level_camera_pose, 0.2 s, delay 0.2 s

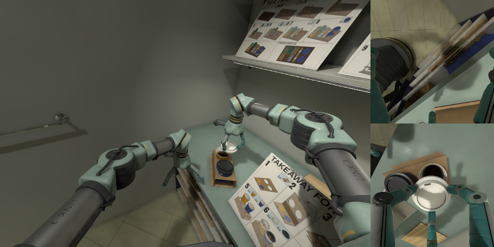R 239 494 552, 0 100 0, 80 0 61, 69, tips 0 -44 146, 37 21 147, -36 20 147. L -17 622 464, 0 100 1, -16 -1 99, 142, tips 0 109 127, 93 -54 131, -95 -55 129. Base. Camera 655, 0 55 84, 100 0 0
R560624388500600500580500561069t500500500i500500500m500500500 L496655366500600501484499599142t500500500i500500500m500500500 B500500500

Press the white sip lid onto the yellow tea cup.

R554624391500600501576500565054t500507499i487493497m512494497 Lt500500501i503498497
